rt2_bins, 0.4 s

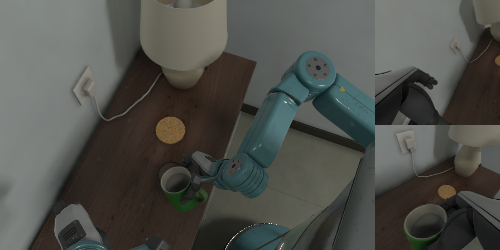R 440 136 179, 10 61 -79, 73 -58 -36, 69, tips 15 0 125, 21 85 126, 4 83 125. L 445 346 381, 0 0 -100, -100 0 0, 96, tips 15 12 123, 21 -106 124, 4 -106 125. Camera 298 276 957, 29 -30 -91, -69 -73 2

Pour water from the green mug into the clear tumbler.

0 125 118 116 129 139 128 111 128 128 128 128 128 128 128 128 128 128 128 128 128 128 128 0 128 128 128 128 128 128 128 128 128
